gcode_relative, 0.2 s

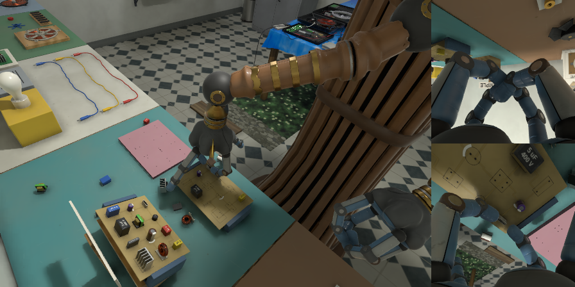R 480 -105 48, 5 -1 -100, 17 -99 1, 27, tips 0 -23 163, 144 0 159, 0 23 163, -144 0 159. L 393 275 133, 72 -26 -64, -18 82 -54, 0, tips 0 -3 133, 8 6 151, -3 -6 151, -7 7 151. Base. Camera 765 309 652, -42 -57 -70, -84 54 6

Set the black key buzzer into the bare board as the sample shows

T1 G91 G1 X0.1 Y-1.0 Z15.2 A0.0 B0.0 C0.0 S26.9
T1 M100 (index) 0.6 0.0 -1.0
T1 M100 (ring) -0.6 0.0 -1.0
